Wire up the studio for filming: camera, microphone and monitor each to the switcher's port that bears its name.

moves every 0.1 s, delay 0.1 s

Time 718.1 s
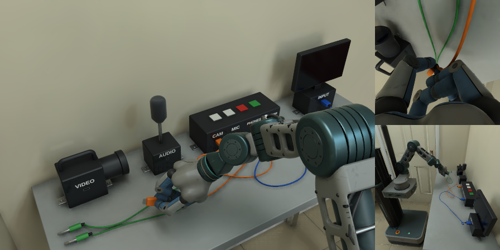C538 R477681404429570506489497401004t500482660i485500629m500504651r522500596e553593355

R484498497486512505500
R484498496486512505500
R484498497486512506500
R484499496486512506500
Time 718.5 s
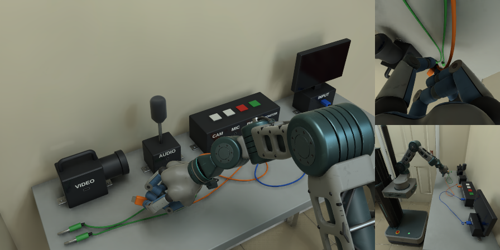C538 R470681403425566506472476407004t500482660i485500629m500504651r522500596e550594356

R484499498486511505500
R483499498486511505500
R484500498486511505500
R484501497485511505500
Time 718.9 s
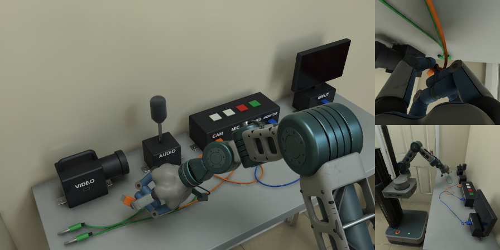C538 R463680402421561505460455420004t500482660i485500629m500504651r522500596e547595358

R484500498485511505500
R483501498485511505500
R483501498485510505500
R483501498485510505500
